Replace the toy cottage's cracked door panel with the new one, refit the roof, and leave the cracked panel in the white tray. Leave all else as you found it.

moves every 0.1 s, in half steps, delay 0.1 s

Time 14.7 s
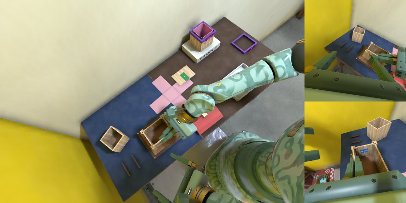C567 R482657270434558452441500581003e586605313 L484643244426554540548500588110e531597149

R505426497
R512432503498498499500
R535452523495498496500
R563474541490500493500 L501502498
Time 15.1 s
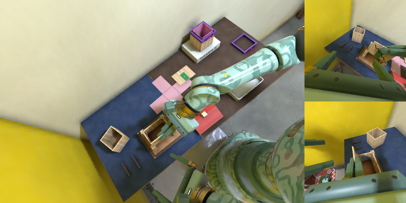C567 R483641271435558451440501580003e589602323 L484643244426554540548500588110e531597149

R585490558486500490500 L504502507500502500500
R594498563484498489500 L507500519
R597500566484498489500e590504562 L514500546498506499500
R597502566485498487500 L520498573499510498500
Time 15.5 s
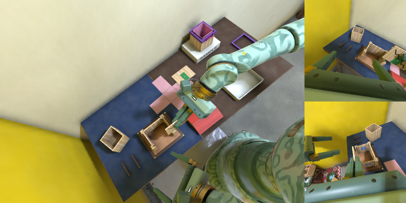C567 R498639282438558447441511580003e601603334 L485643246427554541549500587110e531599150

R597502566485498487500 L526496595499514498500
R597502566482498489500 L530494605499514496500
R595504566482498489500 L533494608497516495500
R593508565484498489500 L533494608497516495500
